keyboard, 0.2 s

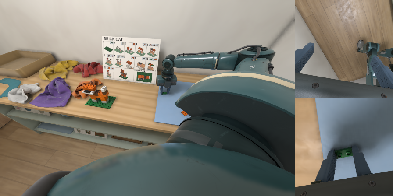R 114 443 478, 1 100 0, 100 -1 5, 31. L -550 239 -185, 0 100 0, 72 0 69, 110. Base. Head -44 46. Camera 464, 0 72 69, 100 0 0

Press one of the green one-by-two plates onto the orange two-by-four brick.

R> x31
